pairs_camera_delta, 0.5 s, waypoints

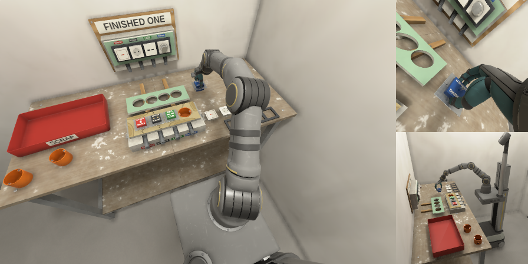R 6 -261 821, 0 58 82, -33 -77 54, 38, tips 13 14 104, 20 65 105, 5 65 105. Base. Camera 641, 0 -57 -82

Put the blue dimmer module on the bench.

position x=+13 y=+16 z=+75 rotation rx=+0.6 ry=+0.0 rz=+0.1 grip=-16 thumb thumb_x=+1 thumb_y=+25 thumb_z=-6 index index_x=-1 index_y=-14 index_z=-3 middle middle_x=+0 middle_y=-12 middle_z=-3
